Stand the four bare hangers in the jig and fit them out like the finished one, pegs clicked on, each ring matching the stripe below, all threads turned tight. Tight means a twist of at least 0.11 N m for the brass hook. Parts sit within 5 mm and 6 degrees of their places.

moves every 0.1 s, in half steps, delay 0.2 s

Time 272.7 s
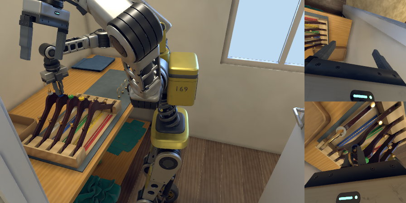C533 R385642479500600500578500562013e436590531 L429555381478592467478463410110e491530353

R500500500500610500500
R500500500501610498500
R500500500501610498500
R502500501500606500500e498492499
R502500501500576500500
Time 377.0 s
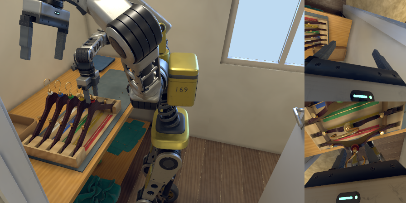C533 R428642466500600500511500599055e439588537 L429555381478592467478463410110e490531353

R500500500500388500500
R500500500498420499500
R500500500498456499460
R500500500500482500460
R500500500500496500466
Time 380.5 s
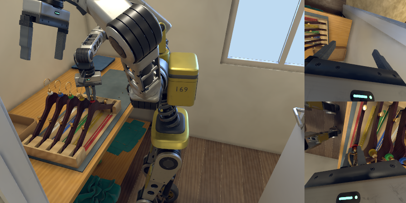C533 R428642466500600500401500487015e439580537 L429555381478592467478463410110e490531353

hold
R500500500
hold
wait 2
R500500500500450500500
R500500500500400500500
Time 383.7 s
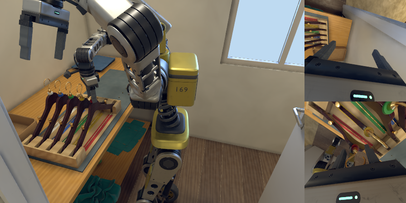C533 R428642466500600500429500571055e439589537 L429555381478592467478463410110e491531353

R500500500498458499460
R500500500500484500460
R500500500500496500460
R500500500500500500480
hold
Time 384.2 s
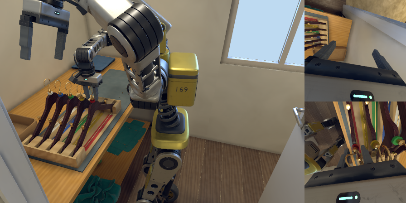C533 R428642466500600500404500527013e439590538 L429555381478592467478463410110e491531353

hold
R500500500500508500500
R500500500500550500500
R500500500500594500500e500492497
R500500500500616500500
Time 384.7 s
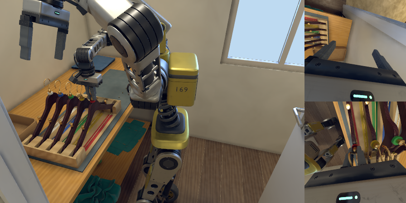C533 R428642466500600500406500534013e439590538 L429555381478592467478463410110e491531353

R500500500502620501500
R500500500502620501500e500492497
R500500500500620500500
R499500502500620500500
R499500502500620500500
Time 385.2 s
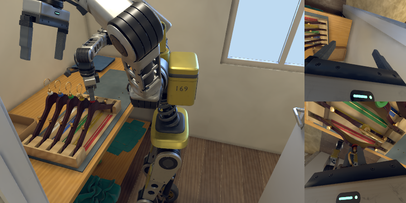C533 R428642466500600500485500599013e439588538 L429555381478592468478463410110e491531353

R500500500500620500500e500492500
R500500500500620500500
R500500500500620500500
R500500500501620498500e500492497
R502500501500620500500
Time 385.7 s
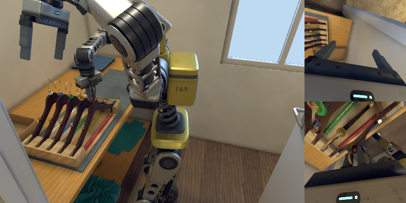C533 R428642466500600500588500547012e439587538 L429555381478592467478463410110e491530353

R502500501500620500500
R500500503500620500500e502490501
R499500502501620498500
R499500502501620498500
R502500501500620500500
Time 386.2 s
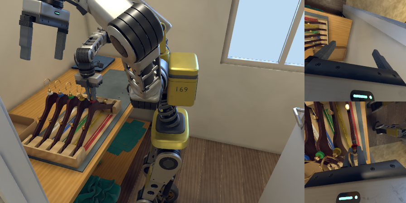C533 R428642466500600500581500441012e439585538 L429555381478592468478463410110e491530353

R502500501500620500500e502490501
R502500501500620500500
R500500500500620500500
R500500500500620500500
R500500500500620500500e501488498
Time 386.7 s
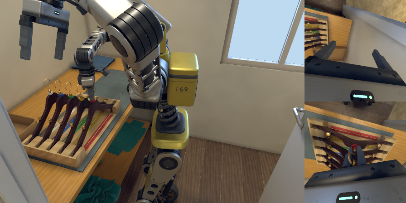C533 R428642466500600500493500400012e439583538 L429555381478592467478463410110e491530353

R500500500500620500500
R500500500500620500500
R500500500500614500500
R500500500500582500500e501488498
R500498500500544500540
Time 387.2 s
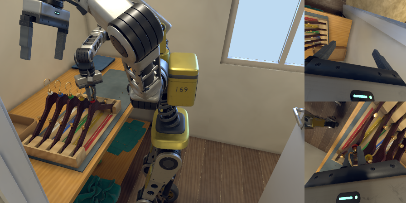C533 R428642466500600500407500463012e439581537 L429555381478592467478463410110e491531353

R500498500500516500540
R500500500500504500540
R500500500500500500540
R500498500500500500540
R500500500500500500525
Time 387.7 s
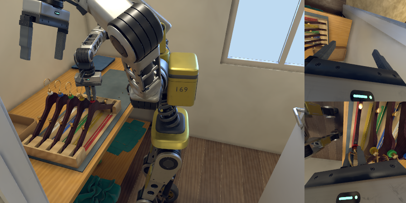C533 R428642466500600500400500492030e440580537 L429555381478592467478463410110e491531353

R500500500
hold
hold
hold
R500500500500450500500
R500500500500400500500
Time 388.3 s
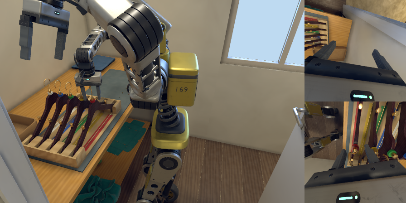C533 R428642466500600500400500492055e440580537 L429555381478592467478463410110e491531353

R500500500500382500500
R500500500500380500500e498508499
R500500500500380500500
R500500500500380500500
R500502500500380500500e500504500
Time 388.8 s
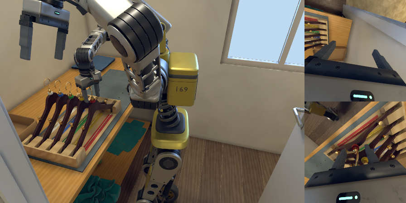C533 R428642466500600500456500410055e439583537 L429555381478592467478463410110e491530353

R500500500500380500500
R500498500500380500500
R500500500500380500500
R500502500500380500500e500502500
R500500500500380500500
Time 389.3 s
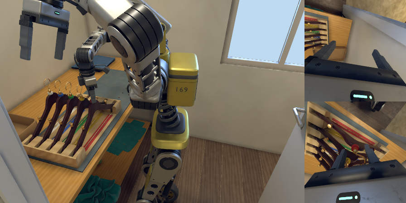C533 R428642466500600500562500422055e439585538 L429555381478592468478463410110e491531353

R500500500500380500500
R500500500500380500500
R498500499500380500500
R500500500500380500500e500500500
R500500500500380500500
